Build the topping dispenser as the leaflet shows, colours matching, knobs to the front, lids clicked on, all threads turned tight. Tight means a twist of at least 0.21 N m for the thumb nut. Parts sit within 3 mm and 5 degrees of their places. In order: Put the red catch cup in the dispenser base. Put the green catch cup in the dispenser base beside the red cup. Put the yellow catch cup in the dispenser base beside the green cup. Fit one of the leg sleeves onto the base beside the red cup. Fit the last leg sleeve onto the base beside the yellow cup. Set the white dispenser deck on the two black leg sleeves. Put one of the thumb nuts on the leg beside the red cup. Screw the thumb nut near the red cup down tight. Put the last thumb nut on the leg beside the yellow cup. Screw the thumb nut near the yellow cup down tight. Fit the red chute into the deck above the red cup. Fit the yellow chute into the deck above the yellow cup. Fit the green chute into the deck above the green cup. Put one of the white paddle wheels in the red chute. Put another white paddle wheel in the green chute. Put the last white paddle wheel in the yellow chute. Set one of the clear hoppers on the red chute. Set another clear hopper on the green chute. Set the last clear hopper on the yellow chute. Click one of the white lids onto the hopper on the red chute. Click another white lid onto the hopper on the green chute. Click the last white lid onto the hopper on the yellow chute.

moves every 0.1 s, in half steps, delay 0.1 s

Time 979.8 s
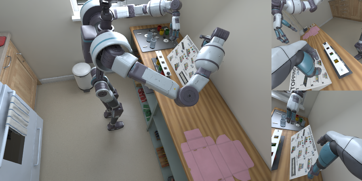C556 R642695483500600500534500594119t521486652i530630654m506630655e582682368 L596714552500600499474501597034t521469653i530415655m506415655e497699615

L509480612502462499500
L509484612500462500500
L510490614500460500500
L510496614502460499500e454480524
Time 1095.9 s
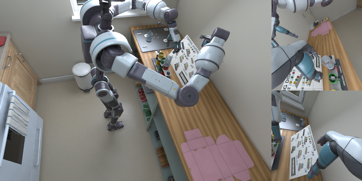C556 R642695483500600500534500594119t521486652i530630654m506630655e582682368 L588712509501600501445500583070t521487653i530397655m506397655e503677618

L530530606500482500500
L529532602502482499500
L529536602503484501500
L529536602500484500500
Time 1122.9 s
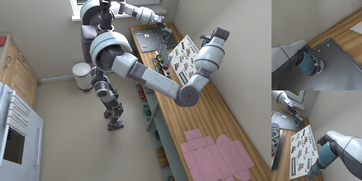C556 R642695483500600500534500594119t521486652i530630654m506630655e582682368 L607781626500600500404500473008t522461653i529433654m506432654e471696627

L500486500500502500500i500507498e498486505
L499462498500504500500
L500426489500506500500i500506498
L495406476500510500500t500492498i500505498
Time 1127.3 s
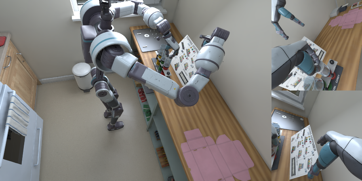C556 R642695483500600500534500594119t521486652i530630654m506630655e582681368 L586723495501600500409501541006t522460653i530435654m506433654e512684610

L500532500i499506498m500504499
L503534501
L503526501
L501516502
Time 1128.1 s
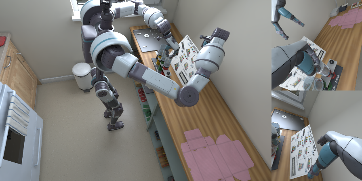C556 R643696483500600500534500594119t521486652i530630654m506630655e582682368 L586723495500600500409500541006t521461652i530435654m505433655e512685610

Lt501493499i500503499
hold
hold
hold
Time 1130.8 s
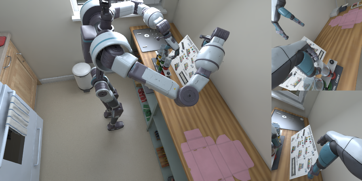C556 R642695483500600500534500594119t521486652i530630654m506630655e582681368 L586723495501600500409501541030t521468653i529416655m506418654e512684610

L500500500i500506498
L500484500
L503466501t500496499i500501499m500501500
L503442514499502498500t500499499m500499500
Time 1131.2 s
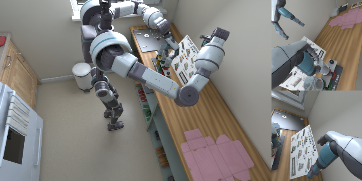C556 R642695483500600500534500594119t521486652i530630654m506630655e582682368 L586722495500600500409500541020t522461652i529420653m506421654e512683610

L502432532500504500500t500504501i500498501m500497501
L502450566500506500500t499509502i500496502m500496501
L505478595500506500500e432478552
L504506610498506501500e417492556
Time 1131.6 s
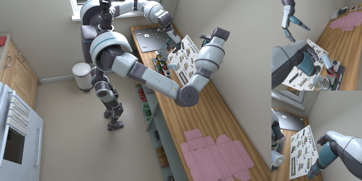C556 R643695483500600500534500594119t521486652i530630654m506630655e582681368 L587710502501600501410501543024t522463653i529419654m506418654e508677614

L502520611500506500500m500499500e414500550
L499532608500506500500e413506542
L496536605501506502500e414506538
L493540604501506502500e416506533
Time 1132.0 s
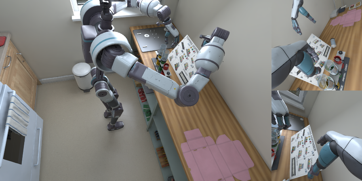C556 R642695483500600500534500594119t521486652i530630654m506630655e582682368 L587714525501600500412501548030t521467653i529417655m506417655e490676625

L491540604500506500500e421504529
L489540603500506500500e422502526
L487540604500506500500
L485536605500506500500
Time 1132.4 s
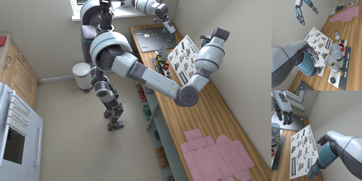C556 R642696483500600500534500594119t521486652i530630654m506630655e582682368 L585722547501600500414501552030t521467653i529417655m506417655e473677631

L480540604501504502500
L480540602501504502500
L477538601502506499500
L474538600502506499500e443492509
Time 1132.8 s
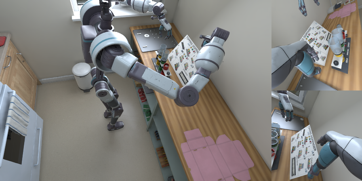C556 R642695483500600500534500594119t521486652i530630654m506630655e582682368 L581730569500600500417501555030t521467653i529417655m506417655e458678634

L473538601501506502500e449490507
L470540600501506502500
L467538598500506500500
L465540597500506500500
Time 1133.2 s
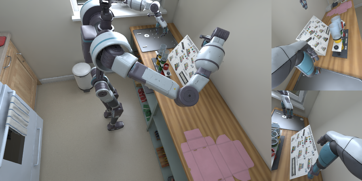C556 R642695483501600500534500594119t521486652i530630654m506630655e582681368 L575738590500600500419500559030t521467653i529417655m506417655e446676636

L463538598501506502500
L461538599503506501500
L460538595503506501500
L455542595501506502500e472494500
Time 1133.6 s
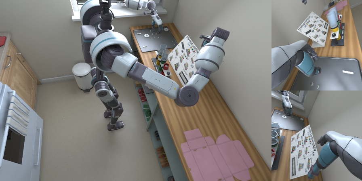C556 R642695483500600500534500594119t521486652i530630654m506630655e582681368 L568746611500600500422501563030t521467653i529417655m506417655e438677636

L454544591501506502500e477494501
L455548588500506500500e480500499
L455558582500506500500
L460570573503506501500
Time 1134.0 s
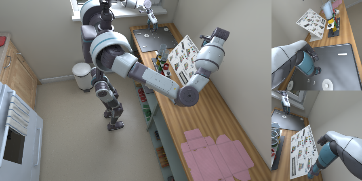C556 R642695483500600500534500594119t521486652i530630654m506630655e582682368 L558756631500600499425501567030t521467653i529417655m506417655e433676636

L467580558
L480572536501504502500
L489554517
L498528505
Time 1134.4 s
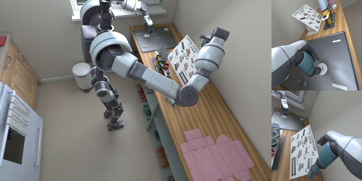C556 R642695483500600500534500594119t521486652i530630654m506630655e582682368 L551771643500600499428501569030t521467653i529417655m506417655e433681635

hold
L500498500502500499500
hold
hold
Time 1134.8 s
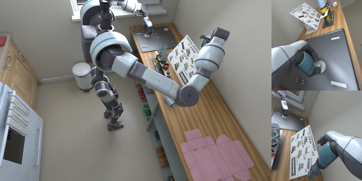C556 R642695483500600500534500594119t521486652i530630654m506630655e582681368 L551775644500600500428500570030t521467653i529417655m506417655e434682635

hold
hold
hold
hold
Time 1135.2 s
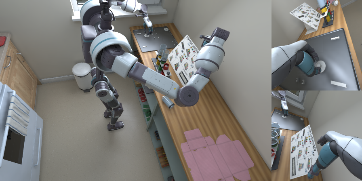C556 R643695483500600500534500594119t521486652i530630654m506630655e582682368 L551775644500600500428500570030t521467653i529417655m506417655e434682635

hold
hold
hold
hold
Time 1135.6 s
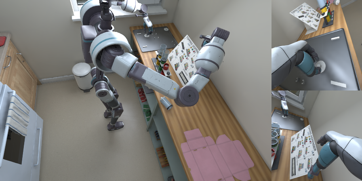C556 R642695483500600500534500594119t521486652i530630654m506630655e582682368 L551775644500600500428500570030t521467653i529417655m506417655e434682635

hold
hold
hold
hold
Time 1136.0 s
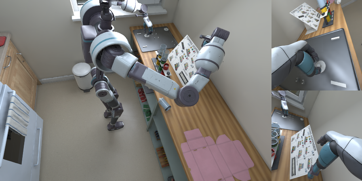C556 R642695483500600500534500594119t521486652i530630654m506630655e582682368 L551775644500600500428500570030t521467653i529417655m506417655e434682635

hold
hold
hold
hold
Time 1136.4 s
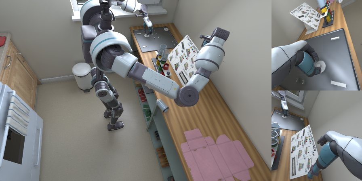C556 R642695483500600500534500594119t521486652i530630654m506630655e582682368 L551775644500600500428500570030t521467653i529417655m506417655e434682635

hold
hold
hold
hold
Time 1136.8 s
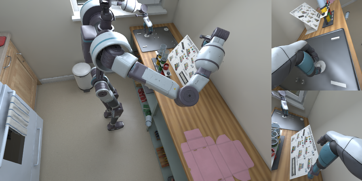C556 R642695483500600500534500594119t521486652i530630654m506630655e582682368 L551775644500600500428500570030t521467653i529417655m506417655e434682635

hold
hold
hold
hold
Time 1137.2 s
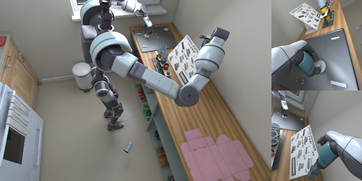C556 R642695483500600500534500594119t521486652i530630654m506630655e582682368 L551775644500600500428500570030t521467653i529417655m506417655e434682635

hold
hold
hold
hold
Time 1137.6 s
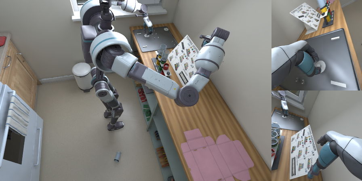C556 R642695483500600500534500594119t521486652i530630654m506630655e582682368 L551775644500600500428500570030t521467653i529417655m506417655e434682635

hold
hold
hold
hold
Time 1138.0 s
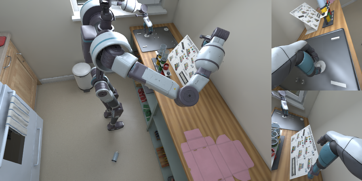C556 R642695483500600500534500594119t521486652i530630654m506630655e582682368 L551775644500600500428500570030t521467653i529417655m506417655e434682635

hold
hold
hold
hold
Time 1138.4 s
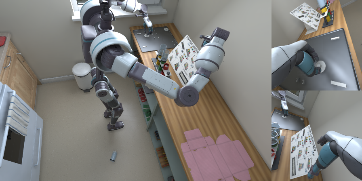C556 R642695483500600500534500594119t521486652i530630654m506630655e582682368 L551775644500600500428500570030t521467653i529417655m506417655e434682635

hold
hold
hold
hold
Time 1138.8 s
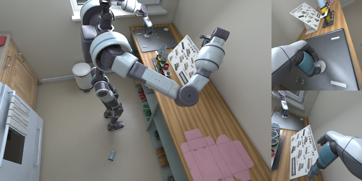C556 R642695483500600500534500594119t521486652i530630654m506630655e582682368 L551775644500600500428500570030t521467653i529417655m506417655e434682635

hold
hold
hold
hold
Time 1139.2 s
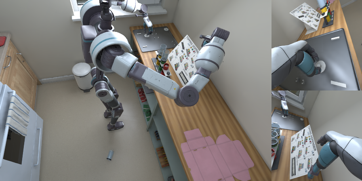C556 R642695483500600500534500594119t521486652i530630654m506630655e582682368 L551775644500600500428500570030t521467653i529417655m506417655e434682635

hold
hold
hold
hold
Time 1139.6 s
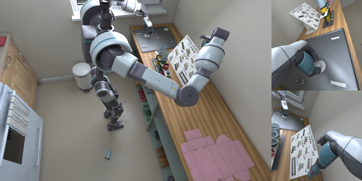C556 R642695483500600500534500594119t521486652i530630654m506630655e582682368 L551775644500600500428500570030t521467653i529417655m506417655e434682635

hold
L502514499
L502526499
L502534499
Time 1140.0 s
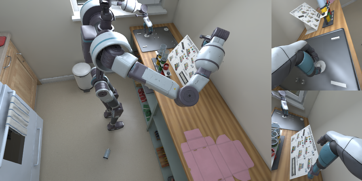C556 R642695483500600500534500594119t521486652i530630654m506630655e582681368 L551776644500600500428500570030t521467653i529417655m506417655e434682635

L500530500
L500518500
hold
Lt501499500i500504500m500503500
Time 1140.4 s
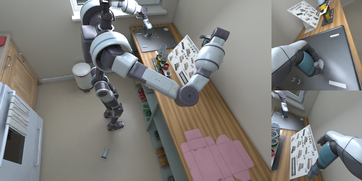C556 R643695483500600500534500594119t521486652i530630654m506630655e582681368 L551781644500600500428500570030t521467653i529418655m506417654e436685634

Li500506500m500505500
Lm500505500
Li500507499m500505500
Li500507500m500505500
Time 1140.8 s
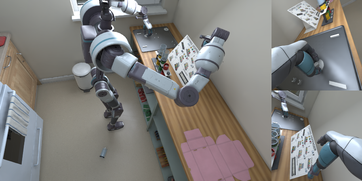C556 R642695483500600500534500594119t521486652i530630654m506630655e582682368 L551781644500600500428500570027t521468654i529421655m506421654e436685634

Li500506500m500505500
Li500506500m500505500
Li500507500m500505500
Lt500499500i500507500m500505500
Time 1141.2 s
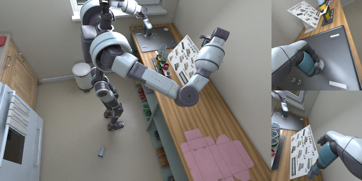C556 R642695483500600500534500594119t521486652i530630654m506630655e582682368 L551781644500600500428501570020t521468653i530428655m506427655e436685634

Li500507499m500505500
Li500503499m500505500
Lt500495499i500504498m500500499
Lt501490498i500506498m500500499
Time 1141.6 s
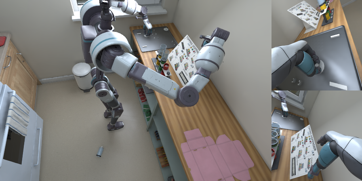C556 R642695483500600500534500594119t521486652i530630654m506630655e582682368 L551781644500600500428500570013t521467654i530434655m506433655e436685634

Lt501486497i500509497m500501498
L500494500
L500476500t501488497i499510497m500503499
L507448491t501491498i499509497m500502500e491472505
